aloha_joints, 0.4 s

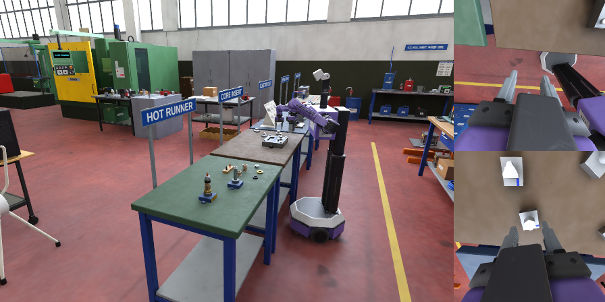R joints 109 92 72 123 -55 -110 -23, 389 -388 71, 0 0 -100, 100 1 0, 50. L joints 152 85 57 127 57 141 146, 350 333 231, 0 0 -100, -41 -91 0, 50. Torso joints 745. Base. Camera 631 2432 763, 10 -94 -32, -99 -11 0
[2.652, 1.481, 0.993, 2.219, 0.999, 2.463, 2.540, 0.54, 1.894, 1.612, 1.252, 2.155, -0.953, -1.927, -0.410, 0.54, 0.745, 0.000, 0.000, 0.000]

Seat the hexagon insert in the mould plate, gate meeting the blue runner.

[2.652, 1.481, 0.993, 2.219, 0.999, 2.463, 2.539, 0.54, 1.857, 1.608, 1.200, 2.150, -1.051, -1.821, -0.461, 0.35, 0.745, 0.000, 0.000, 0.000]
